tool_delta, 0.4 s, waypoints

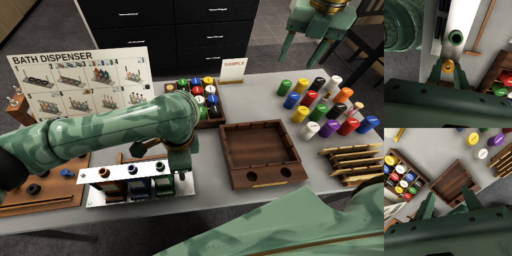R 264 276 402, -1 100 1, 92 1 -39, 59. L -31 452 197, 0 100 0, -13 0 99, 25. Base. Head -22 55. Camera 586, 0 82 57, 100 0 0

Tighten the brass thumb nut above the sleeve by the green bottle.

R500500500500500500500 L500500500500500506491 B500500500
